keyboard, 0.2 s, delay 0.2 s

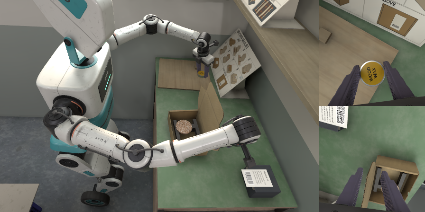R 288 672 400, 10 93 36, -99 15 -9, 40. L 319 784 983, 22 96 15, 59 0 -81, 52. Base. Camera 897, 4 75 66, 100 -6 0

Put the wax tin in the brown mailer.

L> a34 s43 q1 x10
